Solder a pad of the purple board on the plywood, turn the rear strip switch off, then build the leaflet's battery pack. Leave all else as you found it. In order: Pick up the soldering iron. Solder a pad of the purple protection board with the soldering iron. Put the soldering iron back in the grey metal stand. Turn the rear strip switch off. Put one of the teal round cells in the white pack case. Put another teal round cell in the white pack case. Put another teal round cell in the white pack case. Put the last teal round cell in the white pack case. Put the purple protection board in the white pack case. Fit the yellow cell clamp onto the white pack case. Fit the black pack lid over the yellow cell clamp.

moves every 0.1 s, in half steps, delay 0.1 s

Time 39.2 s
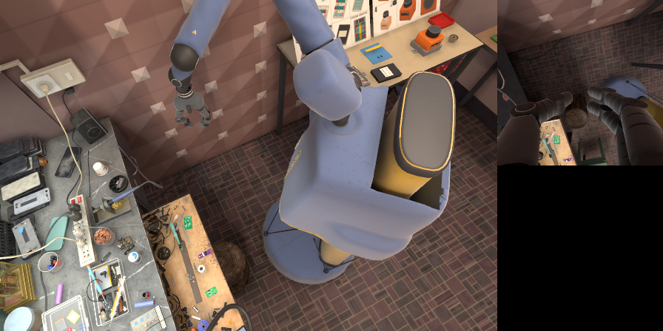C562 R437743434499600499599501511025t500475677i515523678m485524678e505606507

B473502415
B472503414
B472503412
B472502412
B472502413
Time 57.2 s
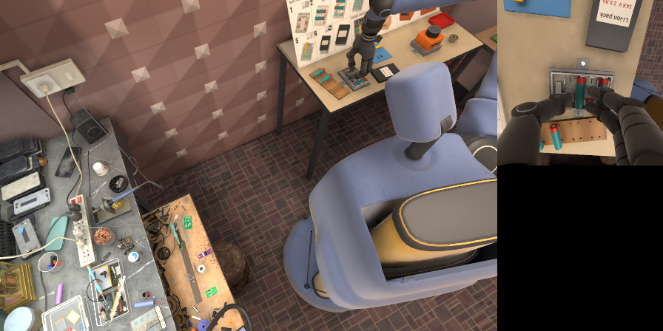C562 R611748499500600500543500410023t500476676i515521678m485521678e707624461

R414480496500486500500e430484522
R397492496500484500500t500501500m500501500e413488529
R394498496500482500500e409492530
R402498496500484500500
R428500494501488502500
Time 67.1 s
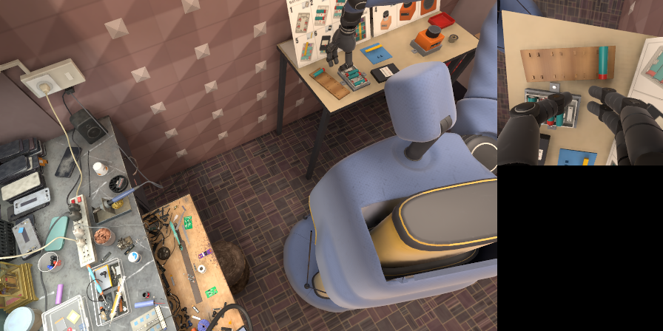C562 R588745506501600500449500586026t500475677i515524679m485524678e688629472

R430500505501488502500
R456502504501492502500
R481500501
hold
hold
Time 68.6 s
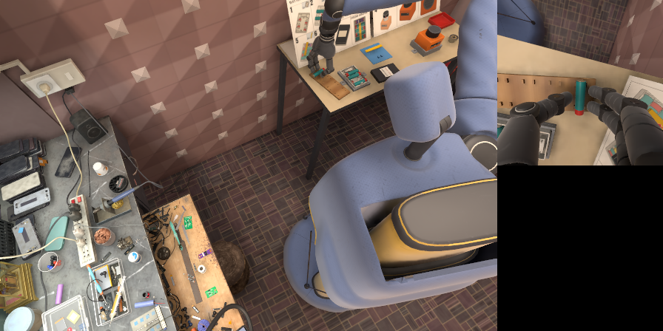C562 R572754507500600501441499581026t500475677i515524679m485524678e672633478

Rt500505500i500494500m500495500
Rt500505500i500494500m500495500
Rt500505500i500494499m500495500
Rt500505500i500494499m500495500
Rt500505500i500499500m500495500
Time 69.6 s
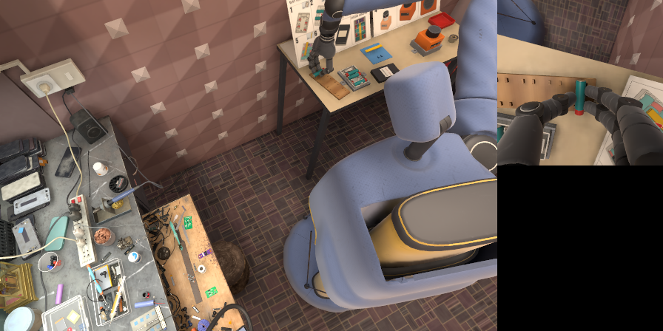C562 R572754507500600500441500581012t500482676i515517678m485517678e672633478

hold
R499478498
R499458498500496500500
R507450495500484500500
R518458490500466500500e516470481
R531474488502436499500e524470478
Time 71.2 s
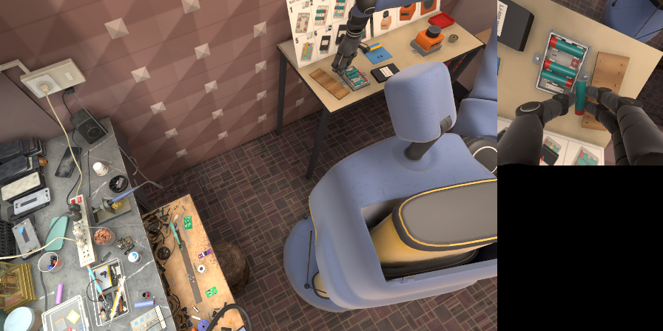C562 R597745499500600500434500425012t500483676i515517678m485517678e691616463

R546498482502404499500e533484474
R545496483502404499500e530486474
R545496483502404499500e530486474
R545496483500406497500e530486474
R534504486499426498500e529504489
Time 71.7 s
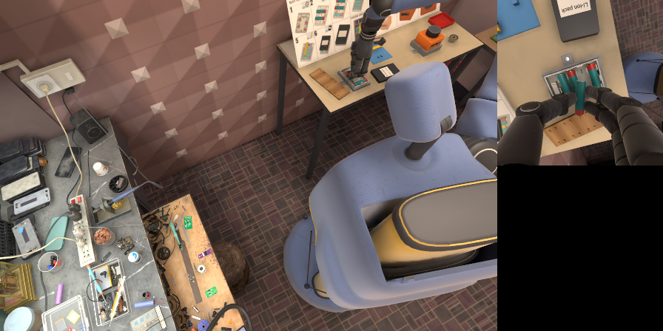C562 R610745495500600500514501401012t500483676i515517678m485517678e700610455

R520516491500454500500e531532510
R508518494500480500500e525538519
Re511524512
hold
R498496497502500499500
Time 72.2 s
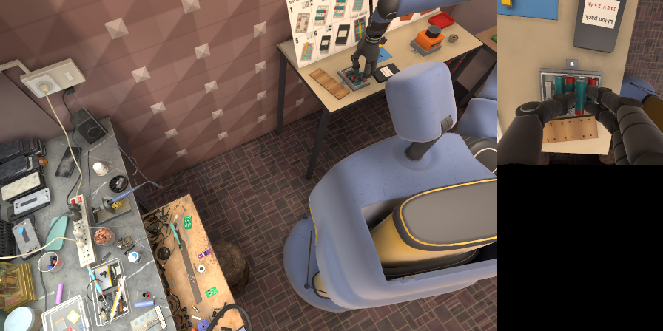C562 R614748494500600500542500409012t500483676i515517678m485517678e706614455

R499496498
hold
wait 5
R498498497
R499500496e511520509
R500504497500502500500e518530515
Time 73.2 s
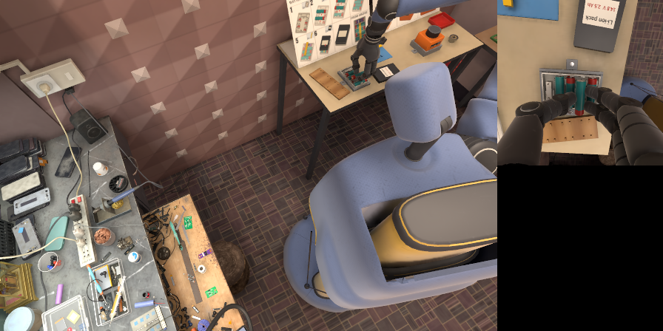C562 R614748494500600500542500409012t500483676i515517678m485517678e706614455

R502506499e518532515
R499504498e513530515
R498504497e513530515
R498504497e513530515
R499506498e512530514
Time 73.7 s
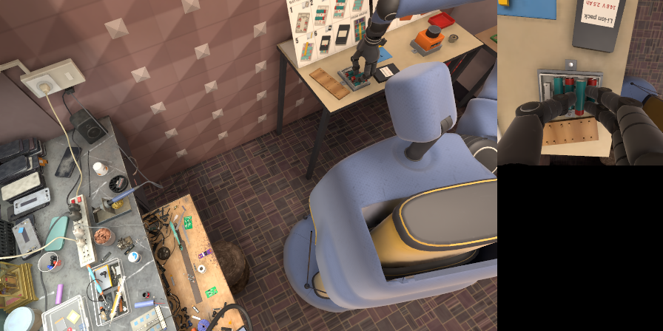C562 R614749494500600500542500409012t500483676i515517678m485517678e709621458

R499504498e511526512
R499508498
R499496498t500509497m500490497e499498498
R499496498e498494497
hold
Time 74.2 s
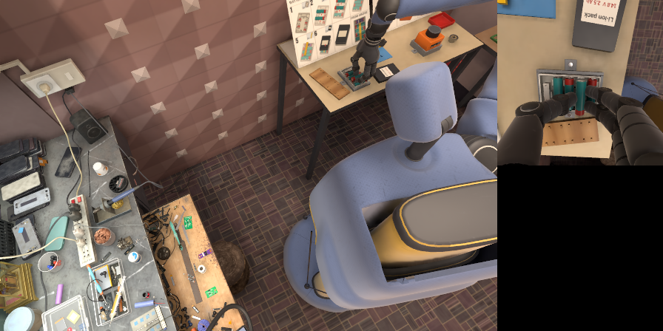C562 R614750494500600501542501409012t500483676i515517678m485517678e711624460

hold
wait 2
Rt500505498i500495498m500495498
Rt500500499i500499500m500499500
Rt500498500i500502500m500502500
Rt500497500i500503500m500503500
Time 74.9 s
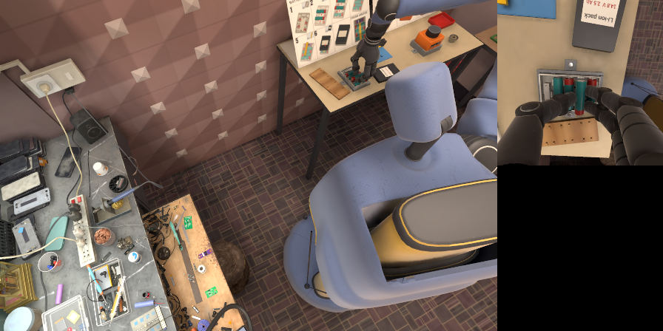C562 R614750494500600500542500409012t500482676i515517678m485517678e710624460

hold
hold
R499490498t500494501i500505500m500506500
R498476497t500492501i500506500m500506500
R498464497t500495501i500504500m500504500
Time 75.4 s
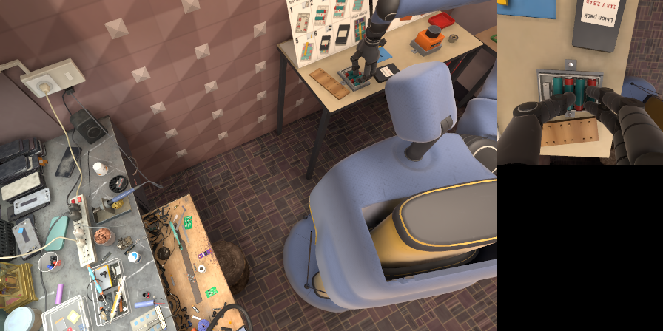C562 R614749494500600500542500409018t500479676i515520678m485520678e710623459

R499458498m500501500
R497468500t500501500
R496482498t500501500
hold
R499498498
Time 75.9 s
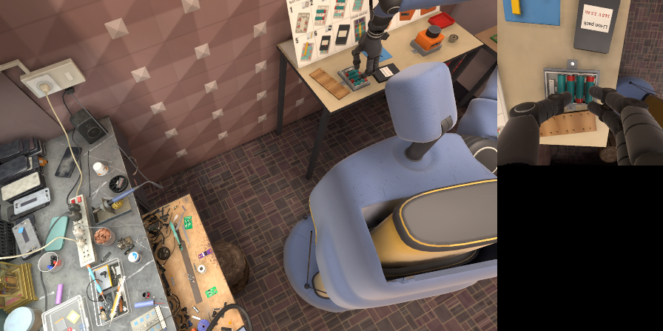C562 R614742494500600500542500409027t500475677i515524678m485524678e711620457

hold
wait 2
B500500502
B501501508
B501501517
B501502527
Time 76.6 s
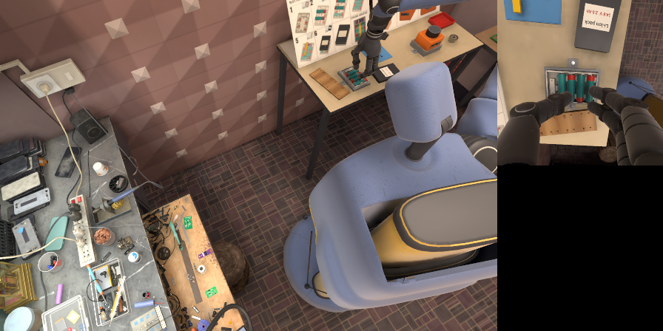C562 R613742494500600500542500409027t500475677i515524678m485524678e710620458

B502503537
B503504545
B503504554
B503505561
B504505568
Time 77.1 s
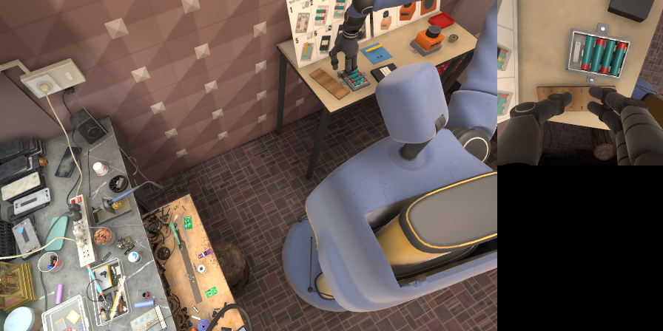C562 R587742496500600500555500416027t500475677i515524678m485524678e689620473

B505506573
B505506579
B504507582
B504507583
B505507585
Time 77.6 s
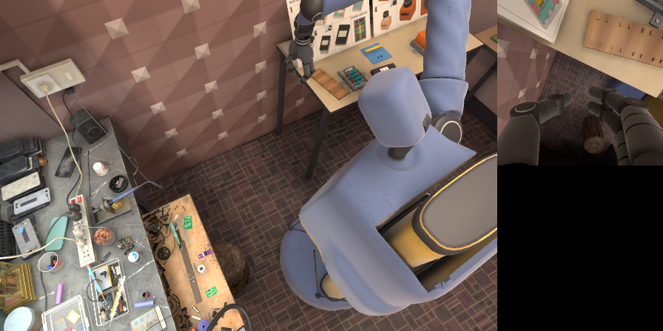C562 R539742489500600500575500434027t500475677i515524678m485524678e643620494

B505507585
B505507584
B505506582
B504506579
B504506576
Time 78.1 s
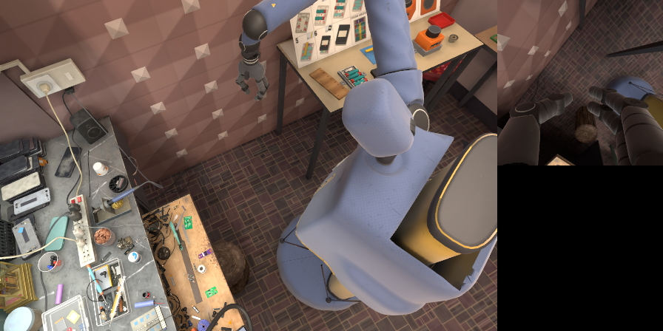C562 R494742468500600500590500456027t500475677i515524678m485524678e587620501

B504506569
B504505565
B503505557
B503504549
B502503540
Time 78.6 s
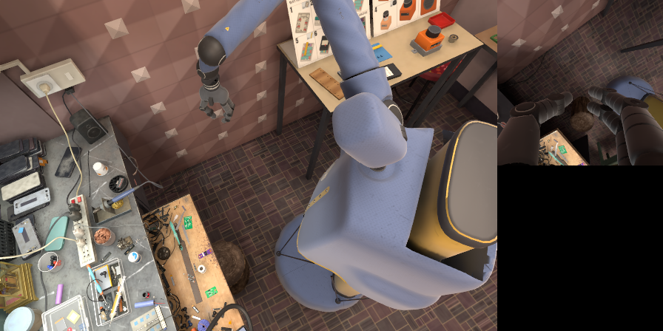C562 R456742436500600500598500483027t500475677i515524678m485524678e542620495

B502502531
B501502521
B501501512
hold
hold
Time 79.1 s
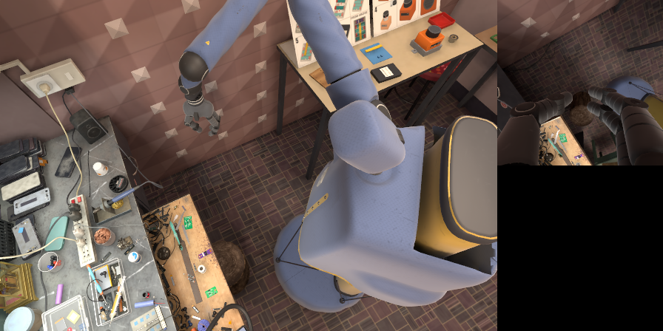C562 R444742422500600500600500493027t500475677i515524678m485524678e524620489

hold
hold
hold
Rt500497501i500503501m500503501
Rt500481506i500519505m500519505
Rt500456506i500536505m500539505
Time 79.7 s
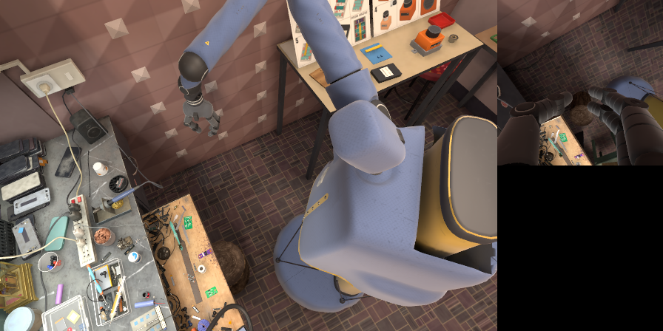C562 R444742422500600500600500493029t500474677i515525679m485526679e523620489

Rt500445501i500555500m500557500
Rt500451494i500550495m500545496
Rt500472493m500531494
Rt500487496i500515496
hold
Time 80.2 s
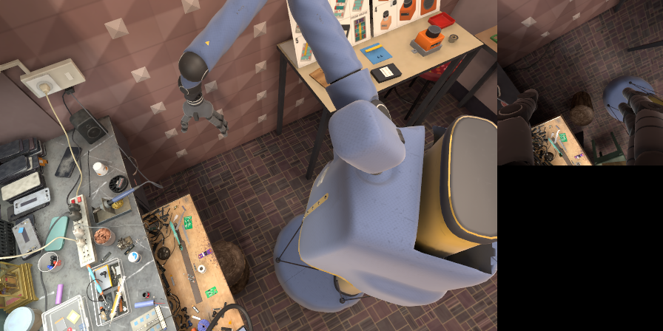C562 R444742422500600500600500493150t500412678i515586679m485584680e523620489

hold
R502498474500504500500t500508500i500491500m500492500
R499498447500510500500t500512500i500487500m500489500
R497498409500516500500i500488500m500489500e448492461
R495496381500520500500t500509499i500489499m500490499e434488444
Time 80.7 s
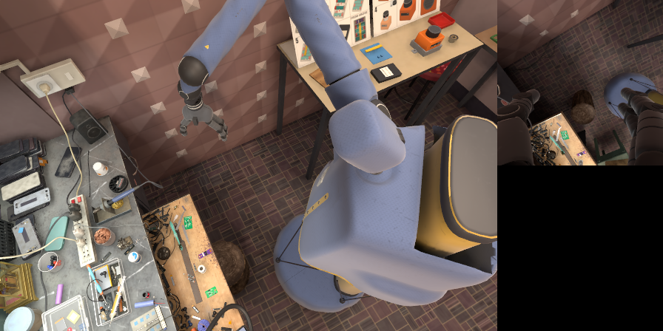C562 R444742415500600500599500488140t500418677i515580678m485581679e520620487

R495496364500524500500t500507500i500489500m500490500e424490434
R497498363500524500500t500507500i500488500m500489500e422496430
R498502365497524500500t500506500i500488500m500489500e421500426
R496506366497524500500t500507500i500488500m500489500e422504423
R497514363497524500500t500507500i500488500m500489500e418512418
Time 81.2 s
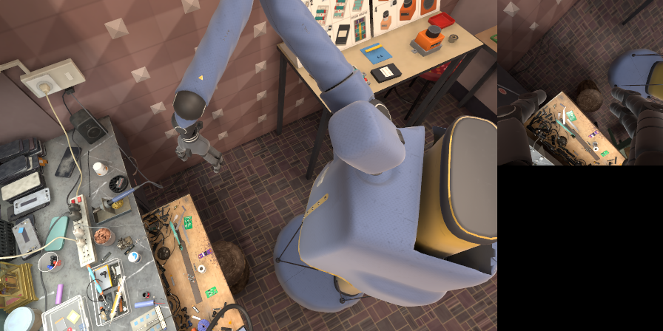C562 R443742381500600501594500467113t500428677i515563678m485565678e501616468

R497524363498524501500t500508500i500488500m500489500e416520412
R496534366498526501500t500509500i500488499m500489500e417526409
R496540369497526500500t500509499i500488493m500489498e419534405
R497548373497524500500t500509499i500488488m500488493e422542406
R496556379498524501500t500509500i500487484m500488488e425550406
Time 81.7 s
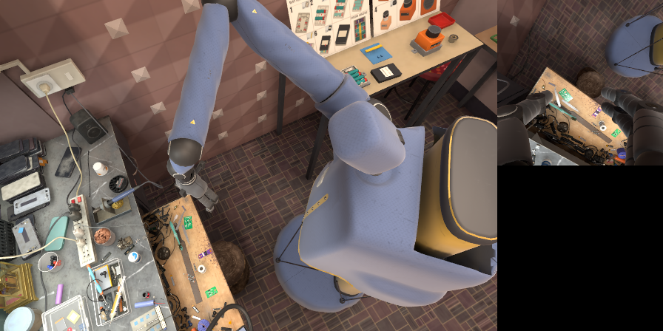C562 R442751347500600501585500447083t500441677i515544674m485548677e480620443

R497568380498524501500t500509500i500489488m500487484e425558404
R496572386498524501500t500512493i500489493m500489488e432564406
R496578393498524501500t500512489i500491498m500490493e437570410
R497578405498522501500t500512485i500495500m500491498e446570416
R498572428498516501500t500512488i500496500m500495500e458564437
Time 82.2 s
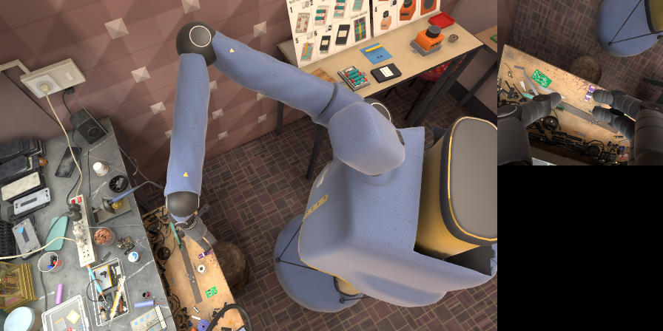C562 R441769317501600501571500429048t500458669i515527660m485530660e462634416

R499564457498510501500t500510492m500496500e471554462
R500554483t500508497
R499546496t500506499
R500526500t500505500
hold
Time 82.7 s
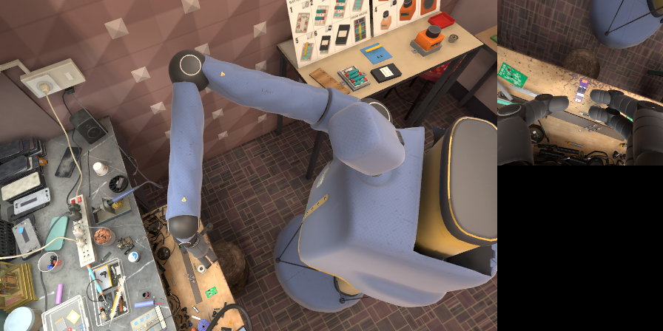C562 R441785309501600500566500425030t500472658i515525660m485525660e454647405

hold
hold
hold
R502514496500504500500
R505530494500506500500
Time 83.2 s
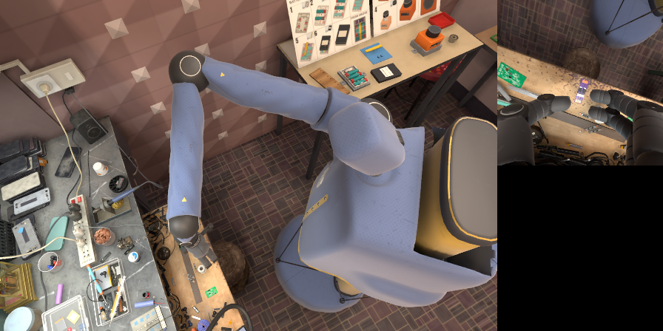C562 R441785309500600500566500425028t500474658i515524660m485525660e454648405

R504536495
R502532496
R502528499
R502526499e494516495
R502516499500502503500
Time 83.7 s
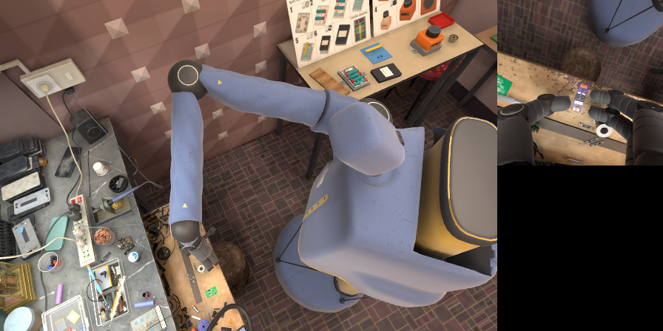C562 R442794309501600500564500424028t500474658i515524660m485525660e451655403

hold
R502498499500500500500
hold
hold
hold
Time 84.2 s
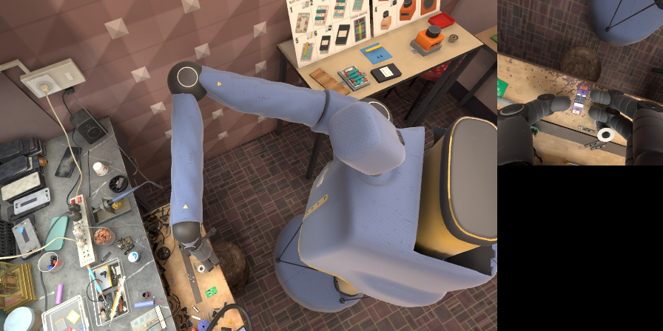C562 R441795309500600500564500423028t500474658i515524660m485525660e451655403

R502500499
hold
R502502499
hold
hold
R500500500t500503500i500496500m500496500
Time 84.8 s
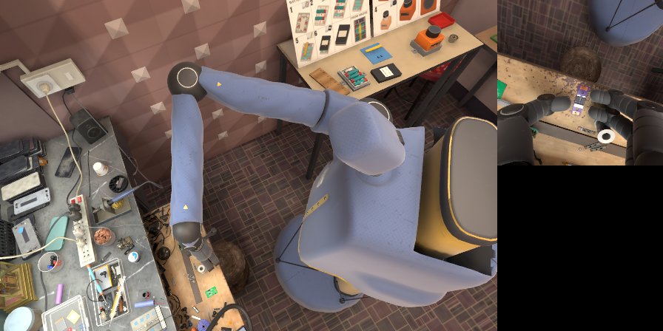C562 R442796309500600500564500423028t500474658i515524660m485525660e451656403

Rt500504500i500495500m500495500
Ri500495500m500495500
Rt500503500i500495500m500495500
Rt500503500i500495500m500495500
Rt500503500i500495500m500495500
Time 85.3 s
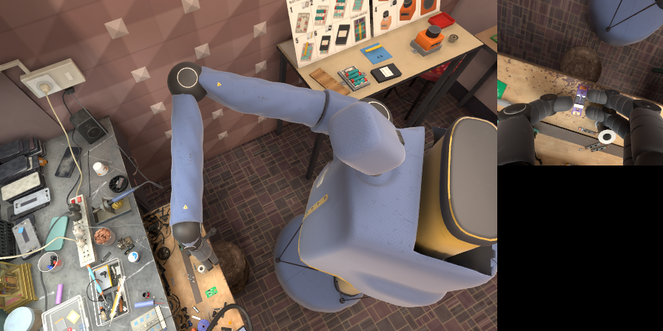C562 R441796309500600500564500423018t500478658i515518660m485519660e451656403

Rt500504500i500495500m500495500
R502500499t500504500i500495500m500495500
Rt500504500i500495500m500495500
Rt500500499i500499500m500499500
Rt500502498i500498498m500498498
hold
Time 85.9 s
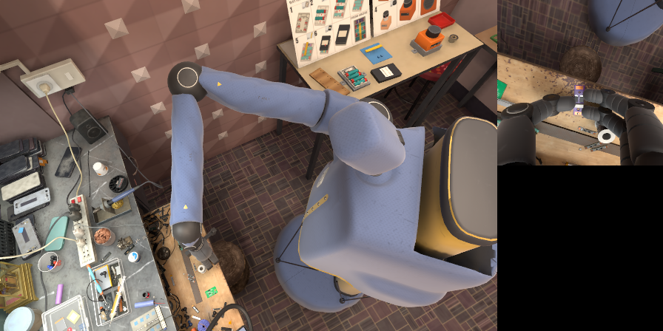C562 R441796309500600500564500423010t500481659i515513661m485513661e451656403

Rt500504498i500497498m500497498
Rt500504499i500497499m500497499
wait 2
R502488499t500505498i500495498m500495498
R502476499
R502466499
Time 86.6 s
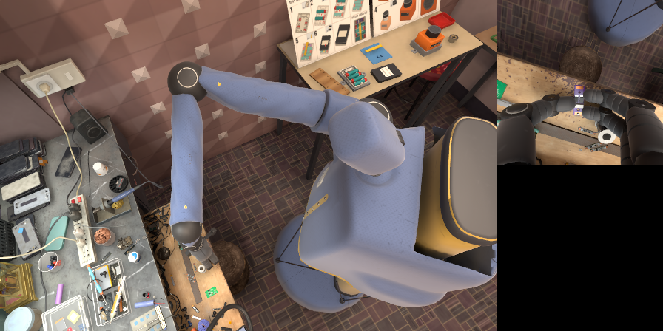C562 R441796309500600500564500423010t500481659i515514660m485514660e451655403

R500464503t500506497
R499460513500496500500
R497452524499492498500
R496436547500486497500e527450549
R491420567499480496500e539436566
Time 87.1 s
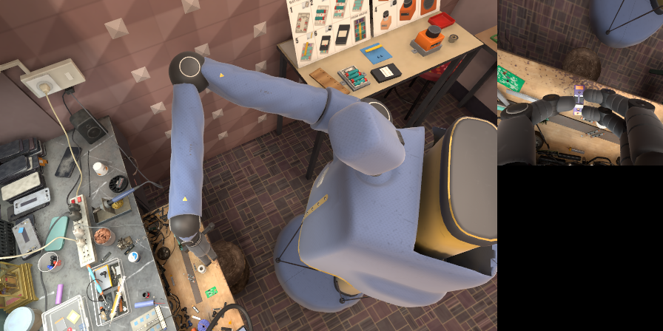C562 R441786311500600500566499425009t500481659i515513660m485513660e454649407

R492410579501478494500
R489408586500478493500
R490414590500476493500
R489420596500476493500e559444581
R488428601501476494500e561446577
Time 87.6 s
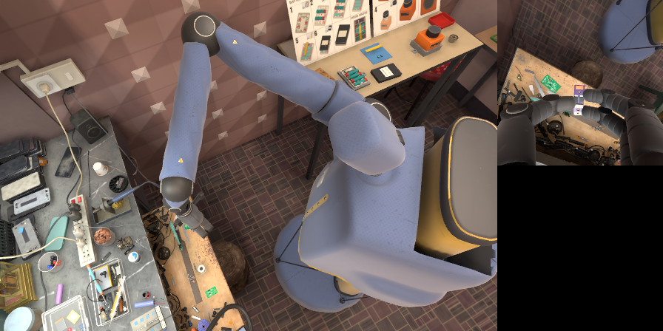C562 R438764332505600499579496439009t500481659i515513660m485513660e466632427

R486434605499476496500e562454574
R485442611499476496500e560464575
R485448615500476493500e559468571
R485460615500478493500e555474561
R485468618499478496500e555478557
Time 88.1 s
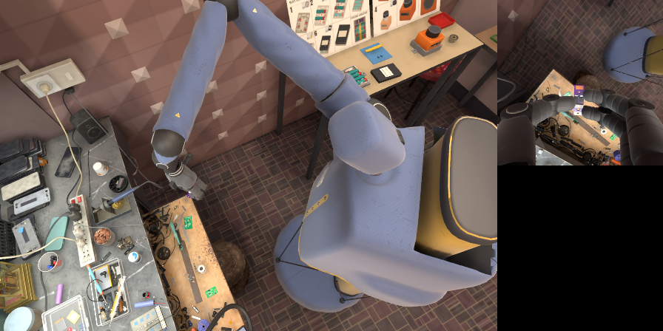C562 R435748360509600499590491458009t500481659i515513660m485513660e482621448

R486478622499476496500e551486555
R487486624499476496500e544492549
R484494624498476494500e538496544
R484496621498478494500e535496536
R485498618499478496500
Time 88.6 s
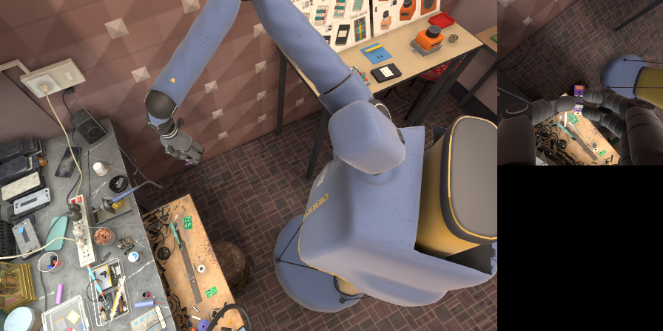C562 R431744392514599498596486478009t500481659i515513660m485513660e496617463

R488498611499478496500
R490498587500484497500
R492498559502488499500
R498498526
R500496507
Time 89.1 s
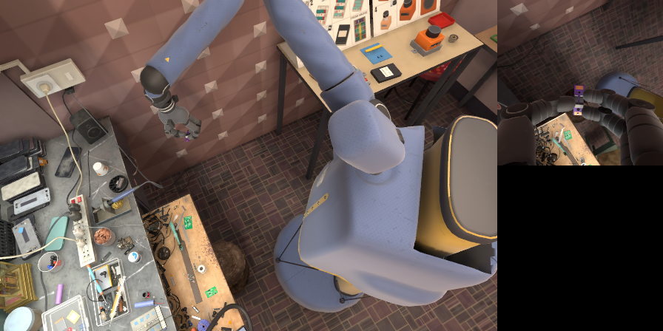C562 R427744418518598499598482494009t500481659i515513660m485513660e502617469

hold
hold
R500498497
hold
R499498496
hold
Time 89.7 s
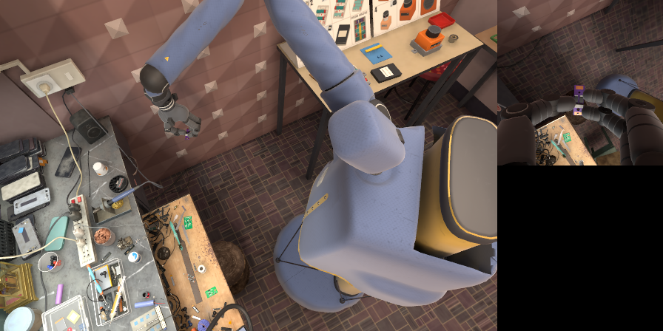C562 R427744419518598500598482495009t500481659i515513660m485513660e503616469

R499498496
hold
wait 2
B500500499
B500499492
B499498482
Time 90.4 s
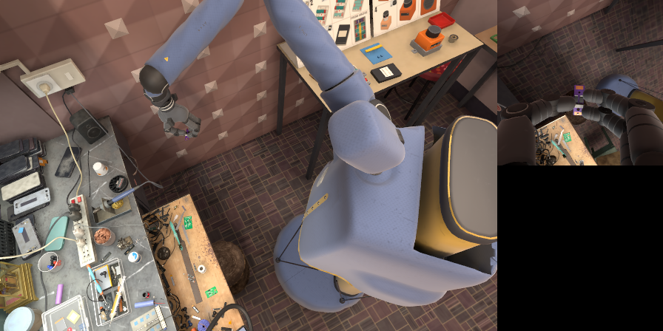C562 R427744419518598500598482495009t500481659i515513660m485513660e502616469

B498498473
B498497464
B497496454
B496495446
B496495439
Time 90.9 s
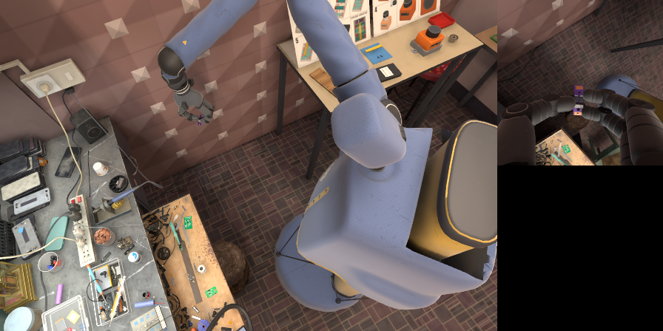C562 R442744439518598497597482482009t500481659i515513660m485513660e520616478

B496494432
B495493425
B495493422
B495493418
R499496496500500500500 B494493416
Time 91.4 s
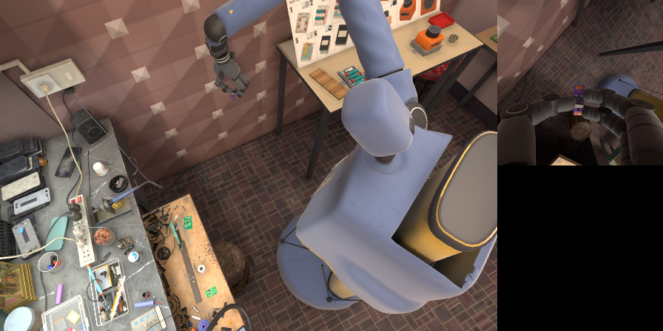C562 R479744474516598493589482458009t500481659i515513660m485513660e563616491

B494493414
B494493415
B495492416
B495492418
B495493421
